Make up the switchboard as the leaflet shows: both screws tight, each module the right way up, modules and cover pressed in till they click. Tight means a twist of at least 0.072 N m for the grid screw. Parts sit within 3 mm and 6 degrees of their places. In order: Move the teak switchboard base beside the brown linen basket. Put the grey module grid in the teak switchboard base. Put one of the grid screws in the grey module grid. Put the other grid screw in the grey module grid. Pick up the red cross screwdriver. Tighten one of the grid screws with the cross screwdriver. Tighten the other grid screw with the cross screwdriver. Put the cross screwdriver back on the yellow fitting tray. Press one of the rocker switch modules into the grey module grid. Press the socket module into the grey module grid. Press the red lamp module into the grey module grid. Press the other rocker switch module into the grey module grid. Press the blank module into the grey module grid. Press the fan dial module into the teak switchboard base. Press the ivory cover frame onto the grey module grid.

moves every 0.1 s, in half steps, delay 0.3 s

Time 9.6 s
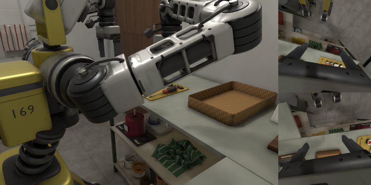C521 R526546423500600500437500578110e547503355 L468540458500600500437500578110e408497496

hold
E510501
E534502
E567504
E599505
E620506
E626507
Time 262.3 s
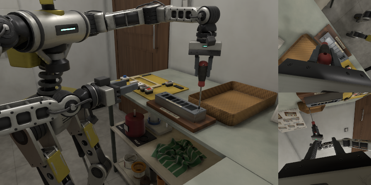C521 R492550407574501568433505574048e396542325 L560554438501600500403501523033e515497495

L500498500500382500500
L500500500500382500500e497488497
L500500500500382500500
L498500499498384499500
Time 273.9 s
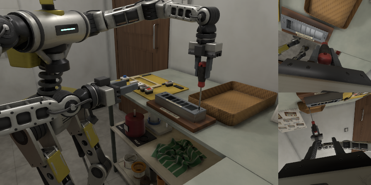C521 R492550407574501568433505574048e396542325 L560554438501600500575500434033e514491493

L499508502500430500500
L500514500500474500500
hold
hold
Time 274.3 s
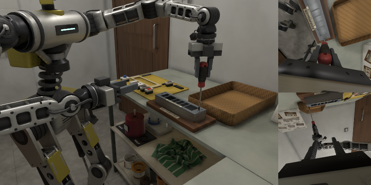C521 R492550407574501568433505574048e396542325 L559554438501600500599499514033e513490493

L502512501
hold
L502512501500510500500
L500512500500548500500
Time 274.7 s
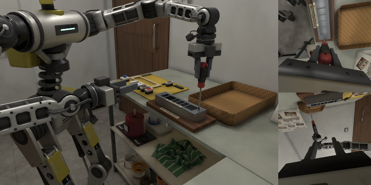C521 R492550407574501568433505574048e396542325 L559555438501600500597499525033e513490493

L500512500502590501500
L500512500502610501500
L501512503500614500500
L501512503500614500500
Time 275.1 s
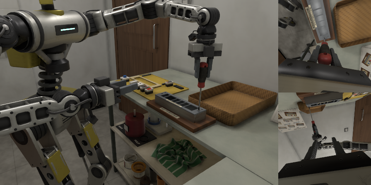C521 R492550407574501568433505574048e396542325 L559555438501600500600499502033e514490493

L502512501500614500500
L502512501502614501500
L500512500500616500500e501506503
L499512502501616498500
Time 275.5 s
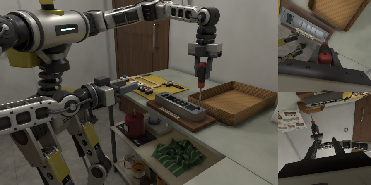C521 R492550407574501568433505574048e396542325 L559555438501600500569500428032e514493494

L500512500500612500500
L502512501502598501500
L502512501500582500500
L502512501500576500500
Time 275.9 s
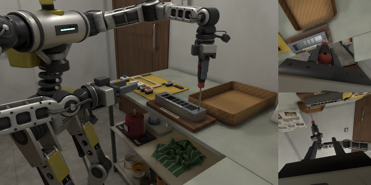C521 R492550407574501568433505574048e396542325 L559555438501600500503500400032e514493494

L502512501500574500500
L500512500500574500500
L500512500501574498500
L500512500500574500500
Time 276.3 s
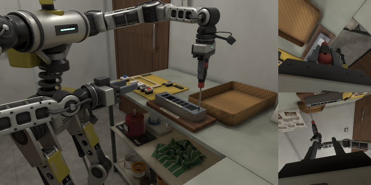C521 R492550407574501568433505574048e396542325 L560555438500600500437500422032e515495494

L502512501500574500500
L502512501500574500500
L502512501500574500500
L502512501500572500500
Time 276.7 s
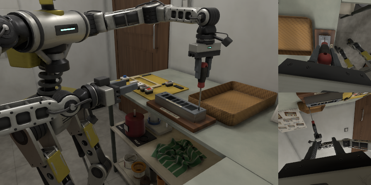C521 R492550407574501568433505574048e396542325 L559555438501600500409501459032e515496494

L502512501500572500500
L500512500500574500500
L500512500500574500500e502504501
L500512500500574500500e499498504
